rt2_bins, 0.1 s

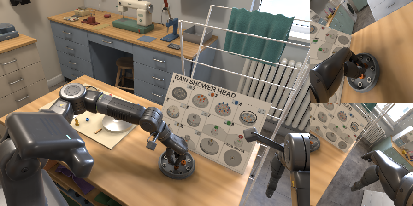R 557 -277 254, 0 0 -100, 97 24 0, 96, tips 15 -12 123, 21 106 124, 4 106 125, -13 107 122, -28 104 102. L 541 36 34, 0 0 -100, -61 79 0, 0, tips 15 -37 124, 17 -51 125, 7 -43 70, -10 -41 62, -22 -40 56. Base. Camera 61 -323 748, 57 58 -58, 73 -68 3

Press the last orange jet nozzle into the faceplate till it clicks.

0 128 128 128 128 128 128 0 128 128 128 128 128 128 128 128 128 128 128 128 128 128 128 127 131 136 128 128 129 216 128 129 128 128 126 128 128 128 128 128 128 129 128 128 128 128 128 128
